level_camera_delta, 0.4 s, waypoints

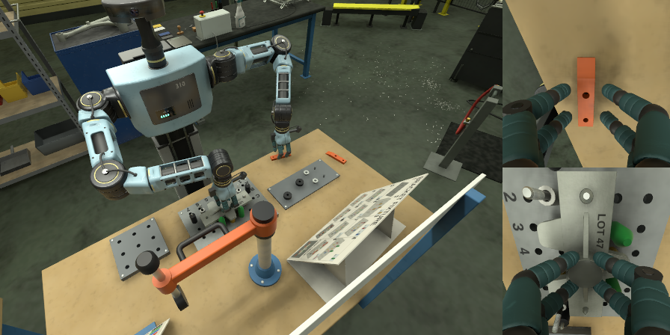R -134 776 521, -5 100 -1, 56 2 -83, 14, tips 20 -15 129, 19 15 129, -19 16 129, -19 -17 130. L 94 829 836, 0 100 0, 29 0 -96, 34, tips 19 25 131, 19 -25 131, -19 -25 131, -19 25 131. Base. Camera 862, -4 74 67, 100 5 0

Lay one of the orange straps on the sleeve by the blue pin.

R500500500500500501487t497521490i504466479m503461472r503540471 L500519501500500500501t500501501i500500500m500500500r500500500 B500500500
